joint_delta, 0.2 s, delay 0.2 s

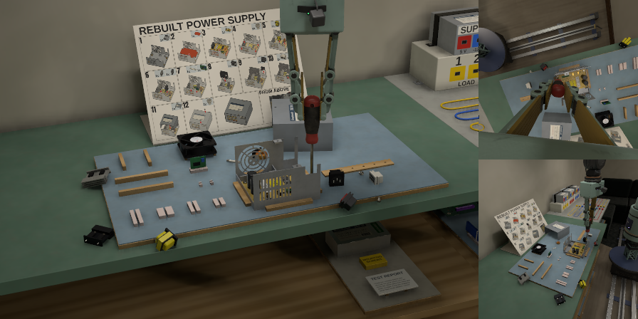R joints -38 39 81 1 61 -95, 711 539 217, -2 1 -100, 74 67 -1, 30. Torso joints 67. Base. Camera -223 1558 816, 67 -59 -46, -67 -74 -3

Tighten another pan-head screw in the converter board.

R498504502496498270491 B500500500
